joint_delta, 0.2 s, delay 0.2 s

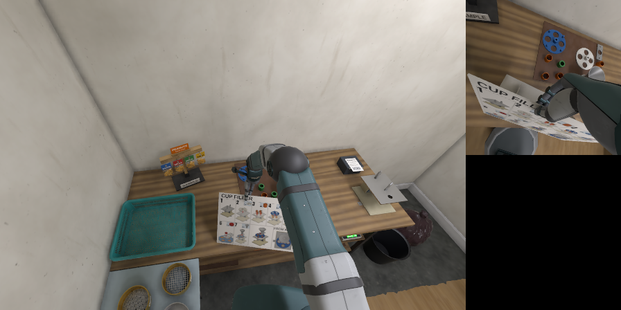R joints -20 69 73 38 32, 573 218 253, -59 13 -80, 78 -17 -60, 0, tips 15 40 124, 22 50 124, 6 54 125. Torso joints 935. Base. Camera 19 187 1128, 68 12 -72, 18 -98 0

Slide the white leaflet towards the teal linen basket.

R477511474516641500t506530485i497483491m499489495
